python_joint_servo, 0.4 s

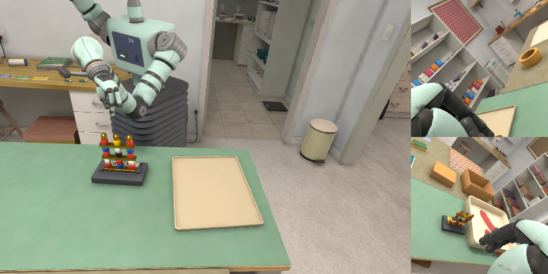R joints 151 47 -85 89 -108 112 -142, 406 3 474, 0 0 -100, 100 0 0, 81, tips 13 -10 103, 18 89 104, 3 90 105. L joints 53 9 15 106 0 -151 100, 507 400 207, 13 32 -94, -8 -94 -33, 0, tips 17 -37 67, 15 -39 104, 5 -37 62. Torso joints 238. Base. Camera 882 936 536, -73 -44 -53, -56 82 9
right.servo_j([2.630, 0.819, -1.485, 1.549, -1.882, 1.949, -2.485])
right.gripper.move(0.081)
right.move_thumb(0.013, -0.010, 0.103)
right.move_index(0.018, 0.089, 0.104)
right.move_middle(0.003, 0.090, 0.105)
left.servo_j([0.926, 0.154, 0.261, 1.858, 0.005, -2.627, 1.745])
left.gripper.move(0.000)
left.move_thumb(0.017, -0.037, 0.067)
left.move_index(0.015, -0.039, 0.104)
left.move_middle(0.005, -0.037, 0.062)
torso.move(0.238)
base.move(0.000, 0.000, 0.000)

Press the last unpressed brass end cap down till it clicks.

right.servo_j([2.628, 0.819, -1.486, 1.549, -1.882, 1.948, -2.485])
left.servo_j([0.864, 0.142, 0.357, 2.173, -0.009, -2.701, 1.509])
left.move_thumb(0.018, -0.037, 0.067)
left.move_index(0.015, -0.039, 0.105)
